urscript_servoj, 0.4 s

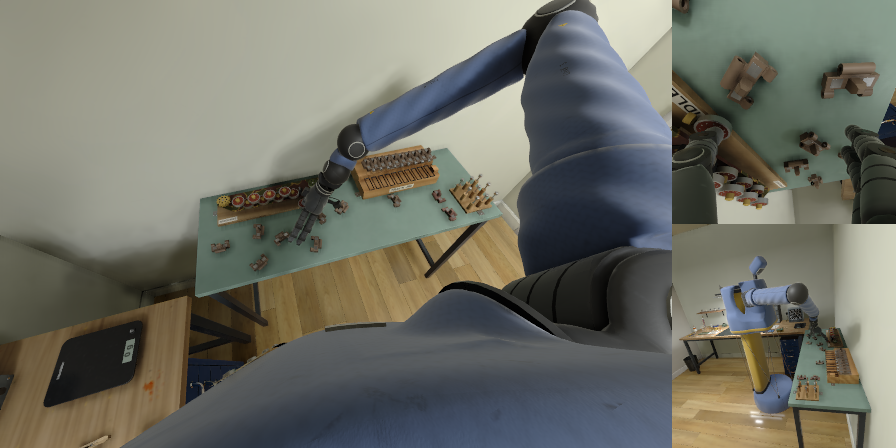R joints 96 40 -124 124 -31 -11 6, 602 -26 849, 10 49 -87, -93 36 10, 152, tips 0 -91 177, 15 90 178, -15 89 178. Torso joints 731. Base. Head -16 57. Camera 123 -25 1533, 52 -15 -84, -27 -96 0
servoj([1.6788, 0.6971, -2.1670, 2.1682, -0.5485, -0.1980, 0.1023])
rq_move(0)
set_thumb([0.000, -0.091, 0.177])
set_index([0.015, 0.090, 0.178])
set_middle([-0.015, 0.089, 0.178])
set_torso([0.731])
set_base([0.000, 0.000, 0.0000])
set_head([-0.2778, 0.9946])

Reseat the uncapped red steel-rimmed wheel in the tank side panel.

servoj([1.6756, 0.6968, -2.1624, 2.1443, -0.5492, -0.1636, 0.0962])
set_thumb([0.000, -0.089, 0.177])
set_base([0.000, 0.000, -0.0001])
